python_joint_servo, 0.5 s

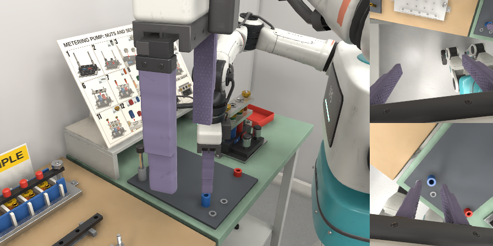R joints 101 9 -95 101 -79 85 76, 371 25 81, 0 -1 -100, 24 -97 1, 40. L joints 162 54 -121 97 -47 115 -139, 330 320 366, 0 0 -100, 0 -100 0, 128. Torso joints 329. Base. Camera 240 609 549, 27 -84 -47, -95 -31 0
right.servo_j([1.767, 0.165, -1.655, 1.758, -1.387, 1.492, 1.333])
right.gripper.move(0.040)
left.servo_j([2.828, 0.950, -2.120, 1.697, -0.828, 2.009, -2.425])
left.gripper.move(0.128)
torso.move(0.329)
base.move(0.000, 0.000, 0.000)

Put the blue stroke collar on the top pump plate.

right.servo_j([1.744, 0.174, -1.669, 1.769, -1.415, 1.466, 1.327])
left.servo_j([2.827, 0.950, -2.120, 1.696, -0.827, 2.009, -2.426])
